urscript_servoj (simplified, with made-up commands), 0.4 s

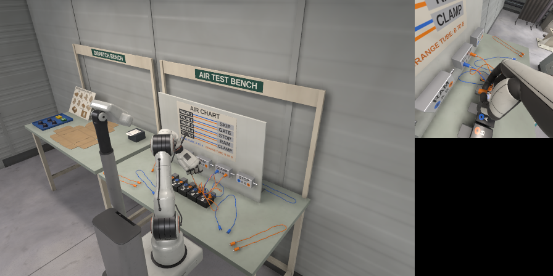R joints -43 26 92 -57 85 132, 587 308 1016, 36 18 -92, -1 -98 -20, 0, tips 24 50 154, 26 79 156, 9 65 89, -14 62 79, -31 60 71. Torso joints 547. Base. Camera -537 -763 2063, 67 57 -46, 64 -77 -2
servoj([-0.7553, 0.4593, 1.6101, -1.0003, 1.4783, 2.3005])
rq_move(255)
set_thumb([0.024, 0.050, 0.154])
set_index([0.026, 0.079, 0.156])
set_middle([0.009, 0.065, 0.089])
set_ring([-0.014, 0.062, 0.079])
set_little([-0.031, 0.060, 0.071])
set_torso([0.547])
set_base([0.000, 0.000, 0.0000])

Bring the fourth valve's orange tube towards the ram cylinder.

servoj([-0.7372, 0.5888, 1.5014, -0.9861, 1.5183, 2.3657])
set_thumb([0.027, 0.071, 0.144])
set_index([0.030, 0.060, 0.145])
set_ring([-0.015, 0.062, 0.078])
set_little([-0.031, 0.060, 0.072])
set_base([0.000, 0.000, 0.0001])
